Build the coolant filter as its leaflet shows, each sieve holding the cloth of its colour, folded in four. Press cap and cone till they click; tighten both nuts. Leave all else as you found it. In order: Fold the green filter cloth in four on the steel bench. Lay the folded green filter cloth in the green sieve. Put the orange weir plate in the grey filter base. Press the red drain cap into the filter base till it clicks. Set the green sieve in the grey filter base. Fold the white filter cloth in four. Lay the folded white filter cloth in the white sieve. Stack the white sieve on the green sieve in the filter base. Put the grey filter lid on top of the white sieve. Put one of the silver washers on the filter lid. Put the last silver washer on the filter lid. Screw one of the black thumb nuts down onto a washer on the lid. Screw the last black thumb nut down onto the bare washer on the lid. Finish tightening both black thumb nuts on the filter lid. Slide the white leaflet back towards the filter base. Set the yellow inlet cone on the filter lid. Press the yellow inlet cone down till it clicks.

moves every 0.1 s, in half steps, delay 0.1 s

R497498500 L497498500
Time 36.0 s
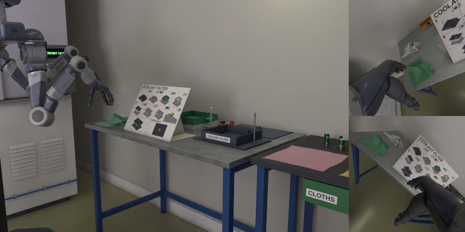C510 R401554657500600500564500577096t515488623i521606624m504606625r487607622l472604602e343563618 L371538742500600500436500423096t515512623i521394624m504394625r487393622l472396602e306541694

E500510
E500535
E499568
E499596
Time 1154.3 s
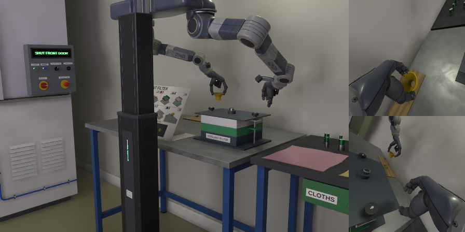C510 R609550634500591542499458591045t514516624i524577625m506576625r490540566l478539560e567476541 L564549730500600500401500484050t515485624i524420625m506421625r490457556l478458551e466479754

L507480419500510500500e538498494
L508492415498510499500e544506489
L507498414499512502500e546510487
L505498412500512500500e552510482
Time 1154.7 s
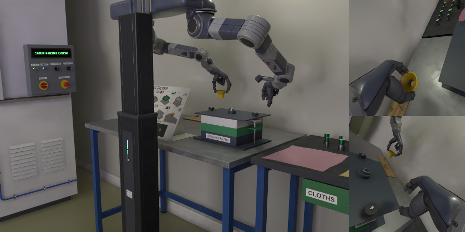C510 R609550634500591542499458591045t514516624i524577625m506576625r490540566l478539560e567476541 L566544713500600500400500491050t515485624i524420625m506421625r490457556l478458551e474479753

L507498414500510500500e553510481
L507498414500510500500e554514476
L507498414498512499500e554512474
L507498414498512499500e556506470
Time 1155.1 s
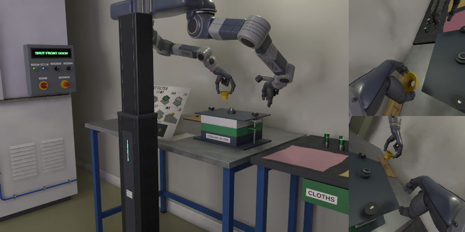C510 R610550634500591542499458591045t514516624i524577625m506576625r490540566l478539560e567476541 L568544694500600500400500500050t515485624i524420625m506421625r490457556l478458551e486481748

L507498414500510500500
L506498418500510500500
L501502434500508500500
L499504453
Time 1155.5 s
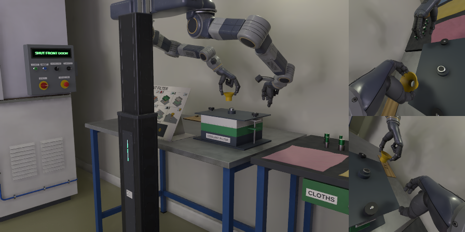C510 R610550634500591542499458591045t514516624i524577625m506576625r490540566l478539560e567476541 L570544675500600500400500508050t515485624i524420625m506421625r490457556l478458551e498483741

L500504462498504499500
L498504463e525504479
L500504462501502498500e527502475
L500504464501502498500e524504476
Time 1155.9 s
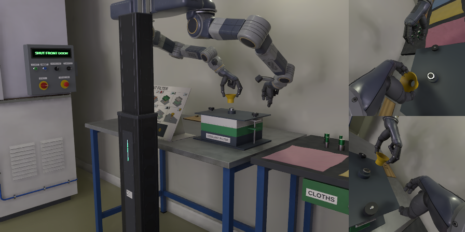C510 R609550634500591542499458591045t514516624i524577625m506576625r490540566l478539560e567476541 L571545665500600500401500511050t515485624i524420625m506421625r490457556l478458551e504485736

L499502476
hold
hold
hold
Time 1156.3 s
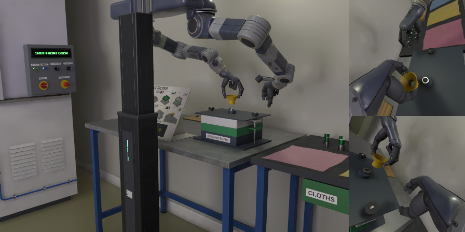C510 R610550634500591542499458591045t514516624i524577625m506576625r490540566l478539560e567476541 L571546660500600500401500512050t515485624i524420625m506421625r490457556l478458551e507486732

hold
hold
L497500500
hold
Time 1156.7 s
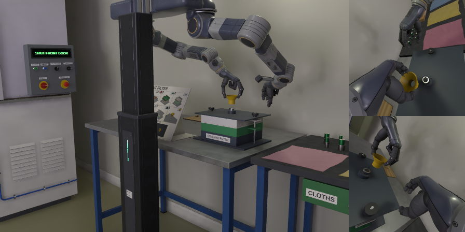C510 R609550634500591542499458591045t514516624i524577625m506576625r490540566l478539560e567476541 L571546660500600500401500512050t515485624i524420625m506421625r490457556l478458551e507486733

hold
L496498502
hold
L497498498
L495502483499502502500
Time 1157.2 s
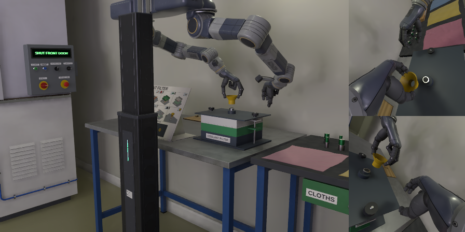C510 R610550634500591542499458591045t514516624i524577625m506576625r490540566l478539560e567476541 L571546660500600500401500512050t515485624i524420625m506421625r490457556l478458551e507486733

L492506471
L492506465
L492506465
L491508473
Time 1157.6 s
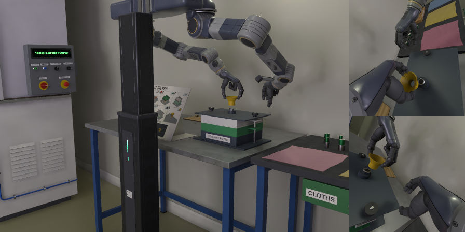C510 R610550634500591542499458591045t514516624i524577625m506576625r490540566l478539560e567476541 L570547654499600500401499513050t515485624i524420625m506421625r490457556l478458551e510488728

L494510482
L495506491
hold
hold
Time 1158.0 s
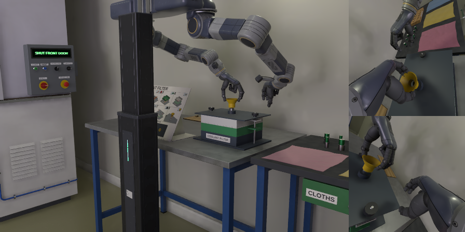C510 R610550634500591542499458591045t514516624i524577625m506576625r490540566l478539560e568476541 L570549650499600500401499513051t515486624i524419625m506420625r490457556l478458551e511489726

L498500499499500502500
L497502498
L497504498
L497506500e502496501
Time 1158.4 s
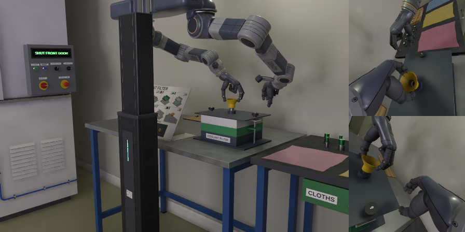C510 R610550634500591542499458591045t514516624i524577625m506576625r490540566l478539560e568476541 L570549650499600499401499513051t515486624i524419625m506420625r490457556l478458551e511490726

L497506500
L497504500
hold
L497500500
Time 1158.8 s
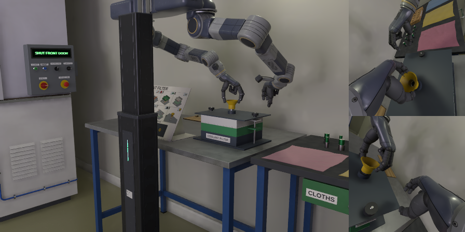C510 R610550634500591542499458591045t514516624i524577625m506576625r490540566l478539560e568476541 L570551650499600499401499513051t515486624i524419625m506420625r490457556l478458551e512489726

hold
hold
L496502499
L496504499
hold
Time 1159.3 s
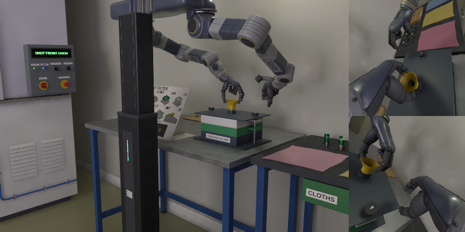C510 R610550634500591542499458591045t514516624i524577625m506576625r490540566l478539560e568476541 L570551650499600499401499513051t515486624i524419625m506420625r490457556l478458551e511490726

L497500500t502478497i498512499m500511497
hold
hold
L497502500
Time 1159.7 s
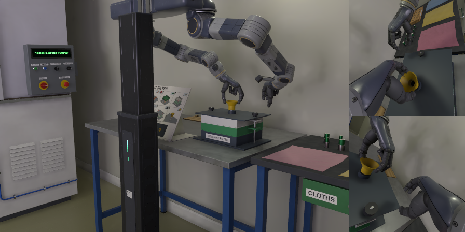C510 R610550634500591542499458591045t514516624i524577625m506576625r490540566l478539560e568476541 L570551650499600499401499513051t515487624i523420625m506421625r490457556l478458551e511490726

L497504500
hold
hold
hold
L496502502
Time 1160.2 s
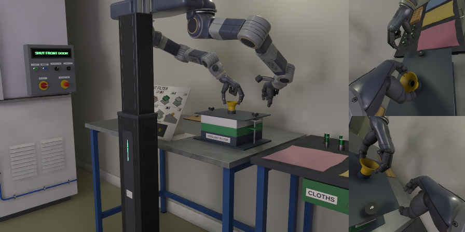C510 R610550634500591542499458591045t514516624i524577625m506576625r490540566l478539560e568476541 L570552650499600499401499513051t515487624i523420625m506421625r490457556l478458551e511491726

L497504500
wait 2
L497504500t502472494i498513498m500512497
Lt503461489i498519497m500517495
L496506499t503459488i498520496m500518494
